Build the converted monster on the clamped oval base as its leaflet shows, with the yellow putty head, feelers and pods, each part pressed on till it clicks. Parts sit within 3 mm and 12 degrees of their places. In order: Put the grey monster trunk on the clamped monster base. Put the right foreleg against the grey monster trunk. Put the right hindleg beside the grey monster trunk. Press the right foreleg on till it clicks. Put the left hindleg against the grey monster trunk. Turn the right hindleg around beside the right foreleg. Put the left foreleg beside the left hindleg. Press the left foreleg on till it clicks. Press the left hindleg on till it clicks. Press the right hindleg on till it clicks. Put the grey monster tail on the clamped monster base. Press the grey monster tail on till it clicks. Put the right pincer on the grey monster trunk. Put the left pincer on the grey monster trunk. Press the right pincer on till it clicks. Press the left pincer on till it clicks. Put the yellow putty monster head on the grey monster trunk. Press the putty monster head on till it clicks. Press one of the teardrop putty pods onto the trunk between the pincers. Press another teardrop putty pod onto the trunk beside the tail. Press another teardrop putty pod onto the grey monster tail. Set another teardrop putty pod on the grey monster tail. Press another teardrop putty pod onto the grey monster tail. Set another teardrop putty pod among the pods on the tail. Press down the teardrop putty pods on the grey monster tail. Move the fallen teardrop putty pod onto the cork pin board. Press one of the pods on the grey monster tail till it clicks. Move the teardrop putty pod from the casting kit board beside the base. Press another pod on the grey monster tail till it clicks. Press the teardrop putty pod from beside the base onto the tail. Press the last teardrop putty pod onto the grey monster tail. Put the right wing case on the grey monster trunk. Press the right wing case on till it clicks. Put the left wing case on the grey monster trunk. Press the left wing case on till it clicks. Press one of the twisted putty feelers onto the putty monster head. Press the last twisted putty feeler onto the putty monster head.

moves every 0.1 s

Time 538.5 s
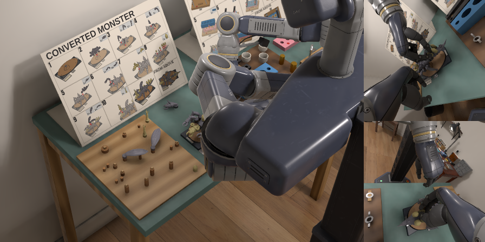C547 R539818566499600500495500400001t515539623i524555625m505555624r490543556l478542551e610758576 L549819537473592470585508449014t515473625i515433626m507456574r490460566l479461560e521742511

hold
hold
R500506497t502520491i498490496m501492496
R500504497t502515494i498493497m501494497
R500501498t501512496i499494498m501496498
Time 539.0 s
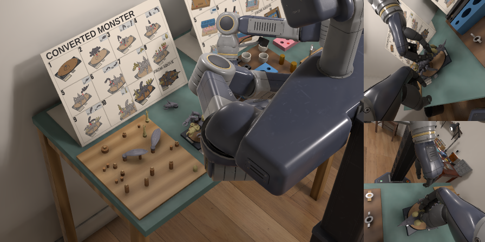C547 R539818566500600500495500400001t516539623i524556625m505555624r490543556l478542551e609758576 L549819538473592470585508449014t515473625i515433626m507456574r490460566l479461560e521742511

R501499498t500509497i499495499m501497499
R501499497t500507498i499496499m501498499
Rt500506498m500499499
Rt500505499i499497499
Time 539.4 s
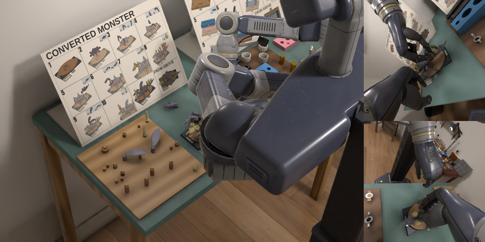C547 R539818565500600500495500400003t516538624i524556625m506556624r490543556l478542551e610758576 L549819538473592470585508449014t515473625i515433626m507456574r490460566l479461560e521742511

Rt499505499i499498499m500499500r500500501l501500501
Rt500503499
Rt500502499i500499500m501500500l500500501
Rt500500499i500501500m500501500r500500499l499500499
Rt500499500i500502500m500503500
Rt500498500i500504500m500503500l500500499
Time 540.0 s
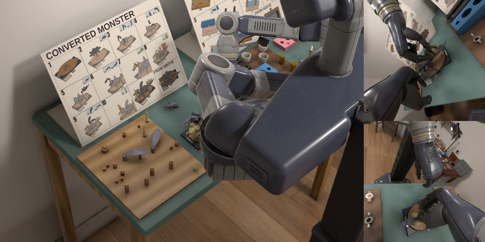C547 R539817565500600500495500400006t516536624i524557625m506557624r490542556l477542551e610758576 L549819538473592470585508449014t515473625i515433626m507456574r490460566l479461560e521742511

Ri500503500
hold
Rt501499500
hold
R500499499
hold
R500497499
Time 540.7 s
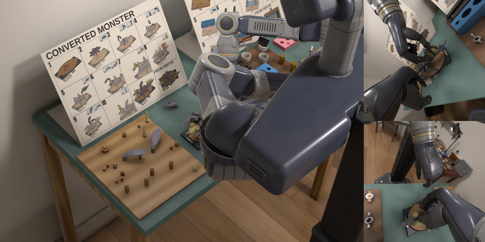C547 R539818565500600500495500400010t516534624i524560625m506559625r490542556l478542550e610758576 L549819538473592470585508449014t515473625i515433626m507456574r490460566l479461560e521742511

R500493499
R500488499
R500485498t499500500i500501500r500499502l500500501
R500483498t499499500m500501500r500498506l501498505
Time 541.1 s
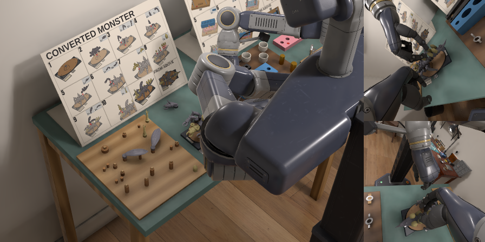C547 R539812565500600500495500400011t516534624i524560625m506559625r490542557l477542551e610757577 L549819538473592470585508449014t515473625i515433626m507456574r490460566l479461560e521742511

R500484499r500499505l501498504e499491504
R500490499r500499503l501498506
Rr499501504l500500503
Rl500500503
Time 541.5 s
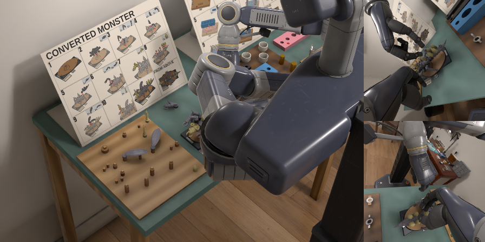C547 R539809565500600500495500400012t515533624i524561625m506560625r490541563l478539557e611754578 L549819538473592470585508449014t515473625i515433626m507456574r490460566l479461560e521742511

hold
R499499499r500500502l501500502 L500498498t500503500i500497500
R497495503500500503500 L500491498t500511500i500488500e500489502
R495491509501501506500r500499501 L498482497501501499500t500512500i500488500e497479504
